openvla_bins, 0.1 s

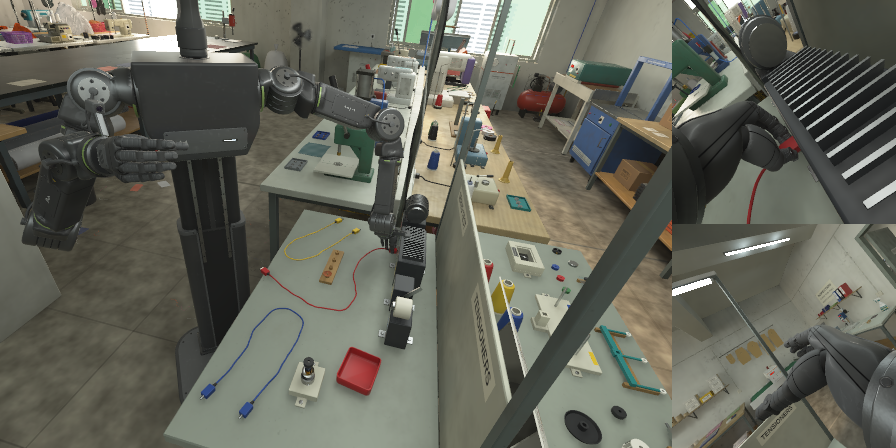R -237 -113 512, 97 -7 22, 23 24 -94, 81, tips 13 -10 103, 18 89 104, 3 90 105, -11 90 102, -24 88 86. L 205 90 1253, 11 84 54, -29 54 -79, 12, tips 14 -27 104, 17 -52 106, 7 -51 105, -10 -44 101, -23 -44 92. Base. Camera 798, 8 -83 -54

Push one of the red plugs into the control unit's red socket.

128 128 128 128 128 128 255 128 128 128 128 128 128 128 128 128 128 128 128 128 128 128 130 129 128 128 128 128 0 128 128 128 128 128 128 128 128 128 128 128 128 128 128 128 128 128 128
